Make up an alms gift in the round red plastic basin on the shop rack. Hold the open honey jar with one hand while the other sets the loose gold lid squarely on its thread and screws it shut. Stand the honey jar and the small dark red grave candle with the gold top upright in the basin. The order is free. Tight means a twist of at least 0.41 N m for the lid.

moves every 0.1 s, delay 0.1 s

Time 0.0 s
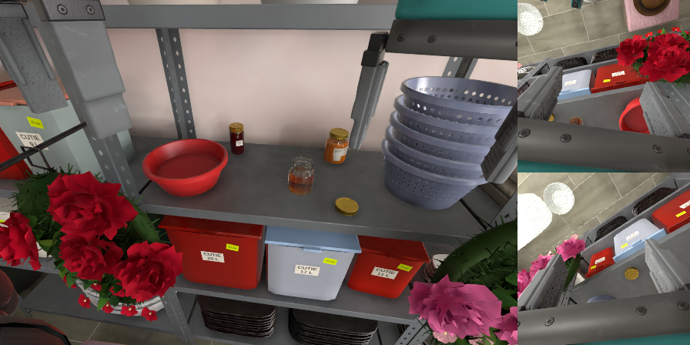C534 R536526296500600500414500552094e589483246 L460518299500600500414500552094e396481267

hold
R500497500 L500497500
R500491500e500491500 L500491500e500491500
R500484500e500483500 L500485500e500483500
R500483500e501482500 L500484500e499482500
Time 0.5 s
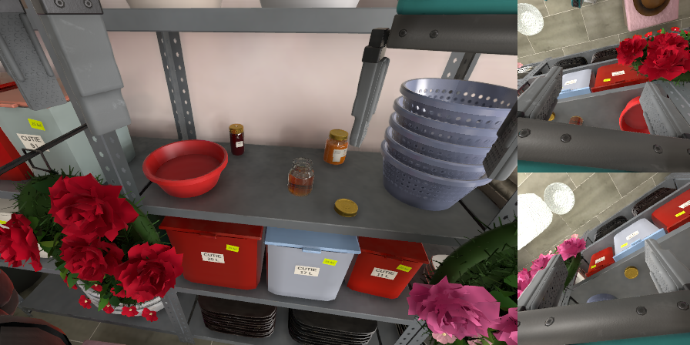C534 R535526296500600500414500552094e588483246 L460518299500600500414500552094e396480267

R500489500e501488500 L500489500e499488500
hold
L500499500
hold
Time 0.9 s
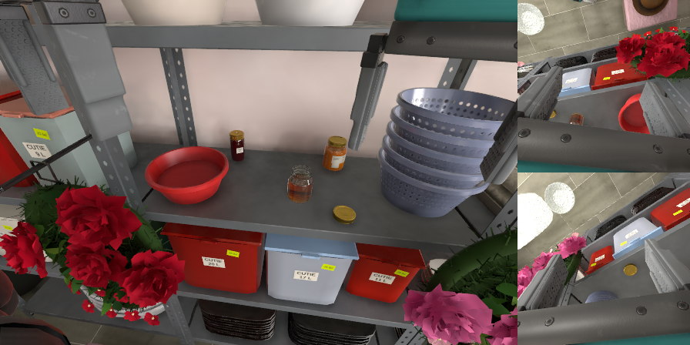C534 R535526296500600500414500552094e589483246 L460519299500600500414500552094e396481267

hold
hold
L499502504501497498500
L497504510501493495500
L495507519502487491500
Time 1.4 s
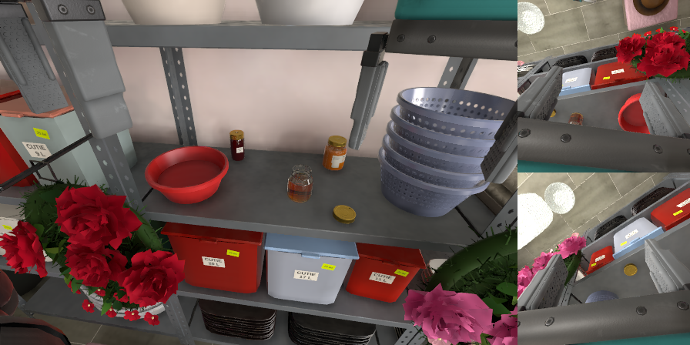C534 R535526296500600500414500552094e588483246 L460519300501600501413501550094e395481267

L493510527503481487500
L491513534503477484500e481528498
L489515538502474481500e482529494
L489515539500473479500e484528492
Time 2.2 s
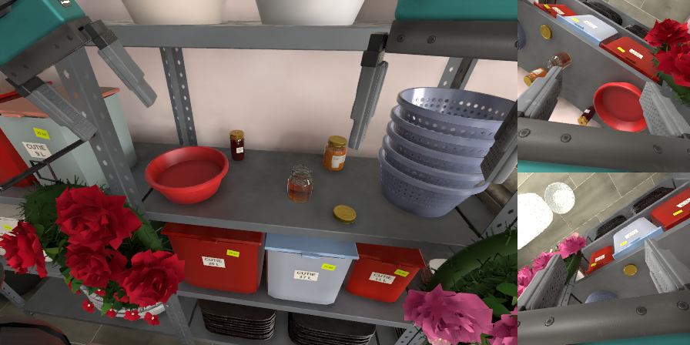C534 R535526296500600500414500552094e589483246 L452530329546587518414548485094e382503263

L495504514499492493500
L498501506500496497500
L500500502
hold
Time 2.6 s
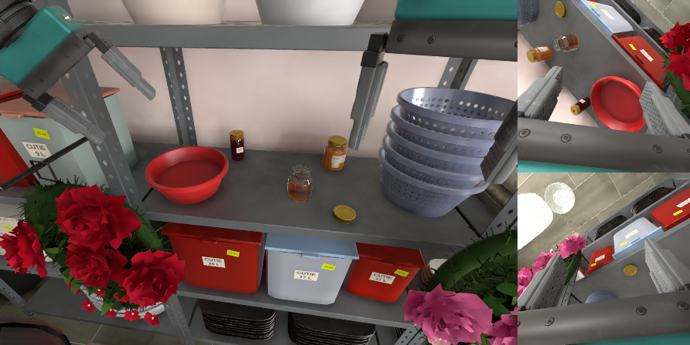C534 R536526296500600500414500552094e589483246 L450531334552583522421556476094e382504263

L500500500500500500500
hold
Le497511506
Le493524513
L500500500e493527515
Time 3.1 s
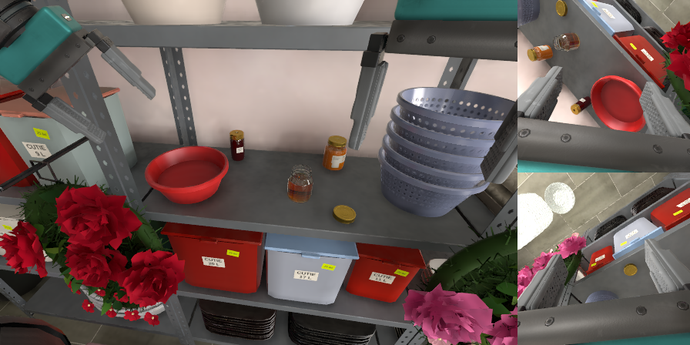C534 R535526296500600500414500552094e588483247 L450531334552582522421556476094e380509265

Le495526516
Le497525517
Le499524518
Le500523517
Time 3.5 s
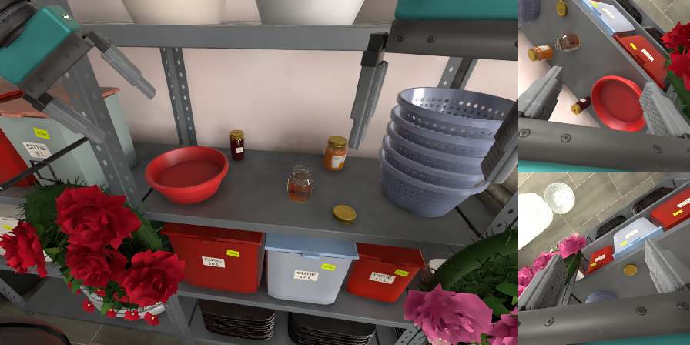C534 R535526296500600500414500552094e589483246 L450531334552582522421557476094e379517271

Le501520515
Le502517514
Le502516513
Le502514512
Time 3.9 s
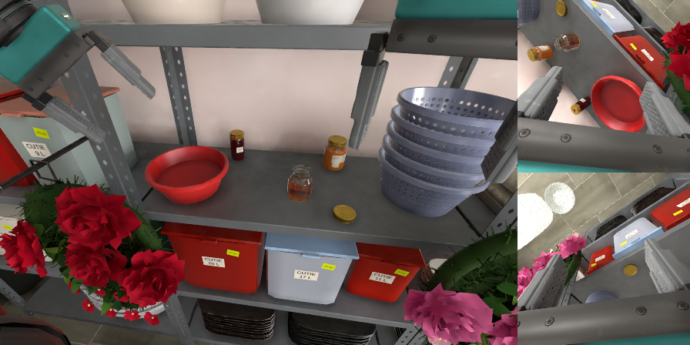C534 R536526296500600500414500552094e588483246 L450531334552582522421556476094e379528279

Re500500501 Le503514511
Le504512510
Le504511510
Le505511511
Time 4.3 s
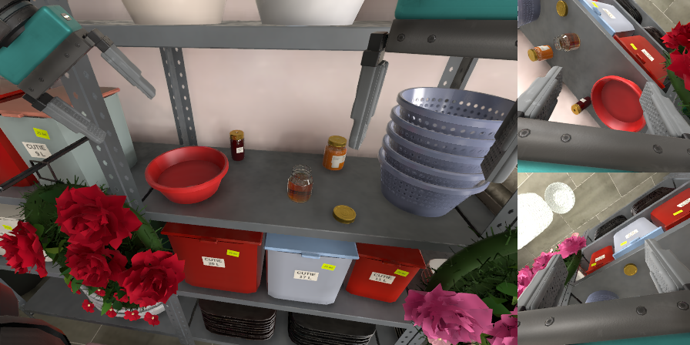C534 R535526296500600500414500552094e589483247 L450531334552582522421556476094e380532282

hold
hold
hold
hold
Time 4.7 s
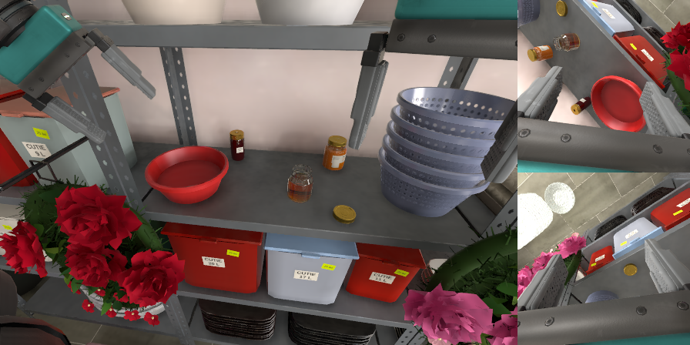C534 R535526296500600500414500552094e589483247 L450531334552583522421556476094e381535285

R500504501501502502500 L505503503499497500500
R499509503503506504500 L511506506498493499500
R498517505506511507500 L521510511497486499500
R496524507508516511500 L530514516495479498500
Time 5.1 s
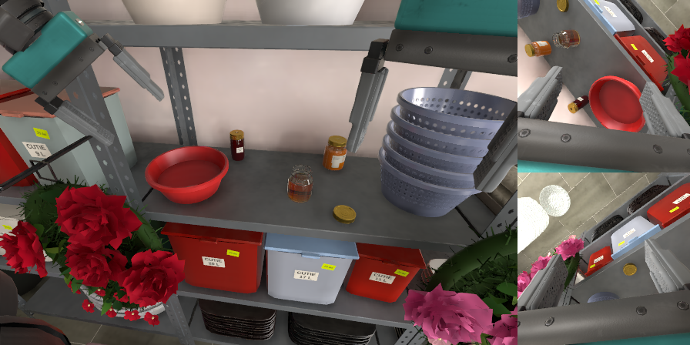C534 R535529297496600504418494557094e590484246 L454533336551583524424556468094e382535286

R496530510510520515500 L538518521494473497500
R496533512510522518500e525516487 L542521524494470496500
R495534511509522519500 L544522525495469495500
R495534511508522520500 L544521525496469494500
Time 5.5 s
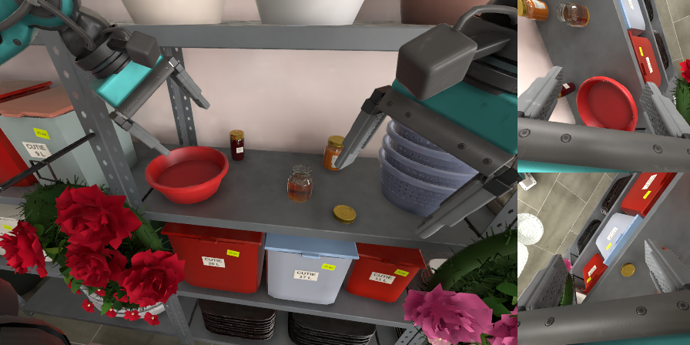C534 R533544302474594524447466578094e602492241 L473543347541583538451555433094e389528300

R495534511507521522500 L544521525497469493500
R495533512506520523500 L544521525497469492500
R495532511505519524500 L544521525498469491500e543493539
R496531511504519525500 L543521525499469490500
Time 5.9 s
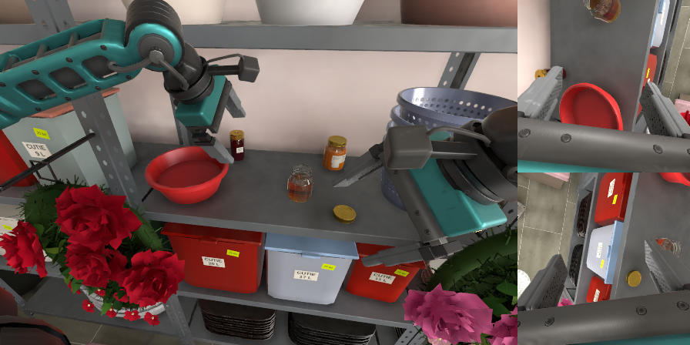C534 R531559307455578543488447584094e611503237 L492552358529582550493554416094e405526318

R496531510503518526500 L538520527501469489500
R496531510502515527500 L530520530501470489484
R495530509501513527500 L515519534502472489500
R496528509500512526500e511569490 L503518537503473489500e512506507
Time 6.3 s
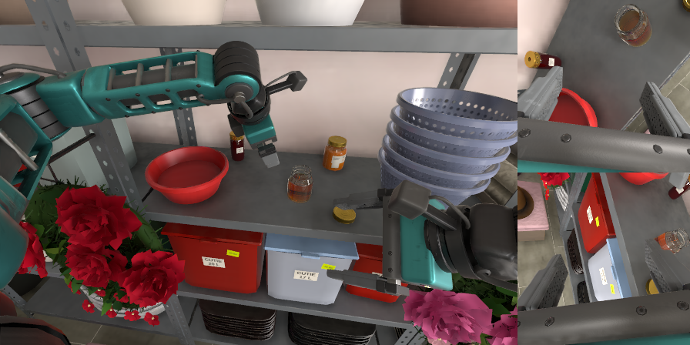C534 R529573311440556557530449581094e617524235 L504561370517577561538552424088e422527329

R497527509500511526500e504572486 L492517542503473487500e510508503
R497529509500510528500e497576481 L484516547504473486500
R498531509499508529500e490572479 L480518550505472486500
R499532509498507530500 L479519551507472485500
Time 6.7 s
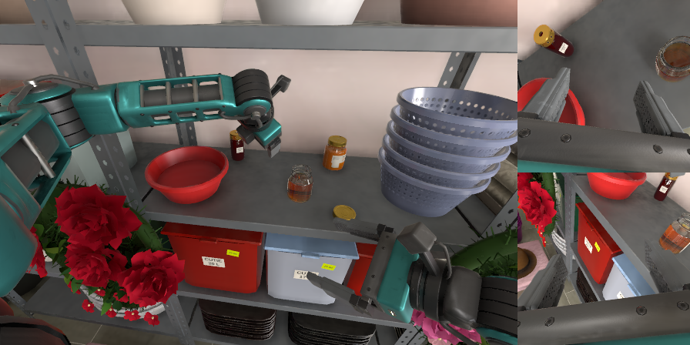C534 R527585315431529566559469575094e617555228 L499569390505571570575544450078e426531330

R499530508498505528500 L479519550508473484500
R498526506498503525500 L478518550508474483500
R498518505499502519500e488520502 L478517550509475483500
R499512503499501512500 L478518550510475483500
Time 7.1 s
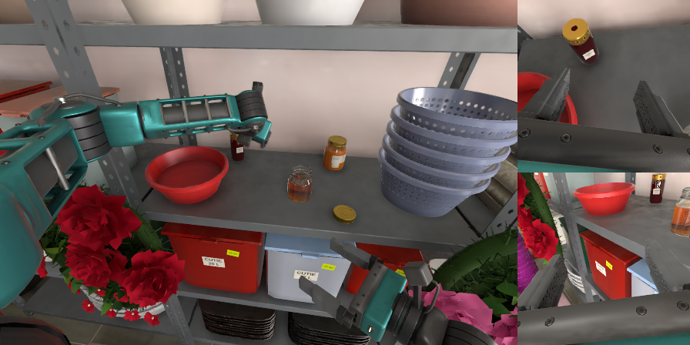C534 R527596318428507569569494572094e612566227 L491576409494564577594529484078e429536331

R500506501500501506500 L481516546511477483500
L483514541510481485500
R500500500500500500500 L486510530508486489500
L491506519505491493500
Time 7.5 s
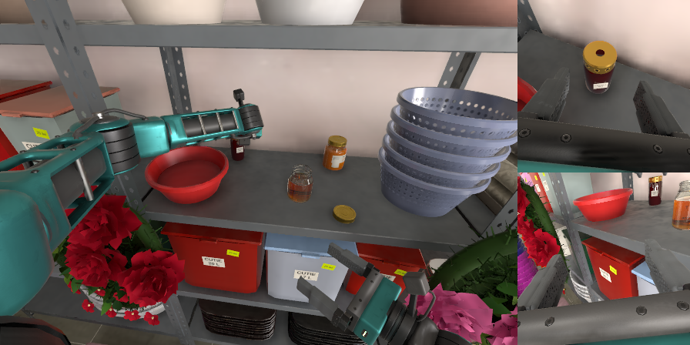C534 R527598318429501570570500571094e609570227 L483583429481555582598504520078e441544333

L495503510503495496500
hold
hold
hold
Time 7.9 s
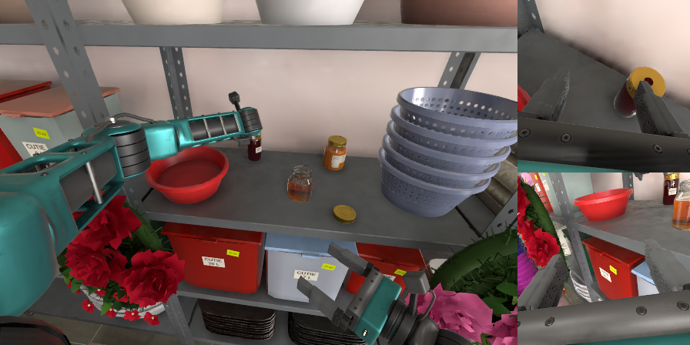C534 R527598318429501570570500571094e609570227 L482584432480553582597500524078e443545333

L501499498500502500500
L503499496501505500500
L507500494502508500500
L513501494503512501500
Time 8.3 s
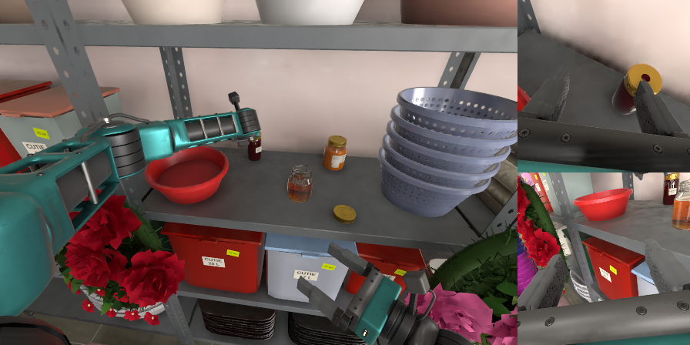C534 R527598318429501570570499572094e609570227 L483584430486552584599500517078e439545333

R500500500 L520504498503514501500
L523509503503514500500
L520513510502511500500
L515514517502508500500
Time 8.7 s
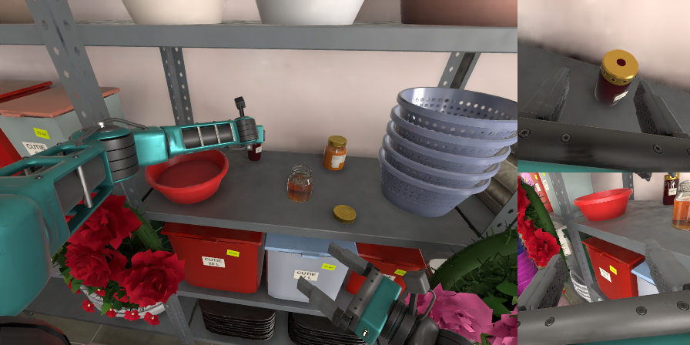C534 R527598318429501570570499571094e609570227 L491586431501548587600500499078e438546332

L509514522
L504514524
L502511520
L501508515500500500500
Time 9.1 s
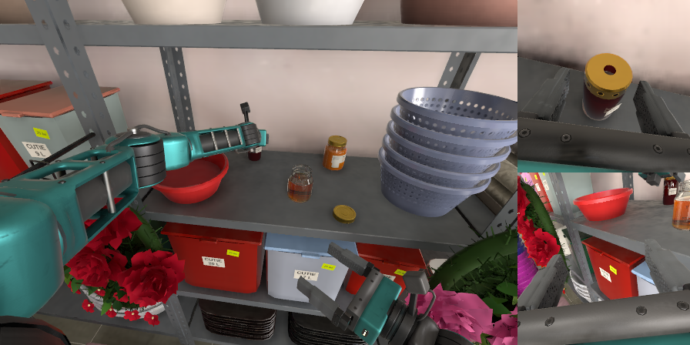C534 R527598318429501570570499571094e609570227 L494592440505547588600500494078e449549333

L500504510
L500502506
hold
hold
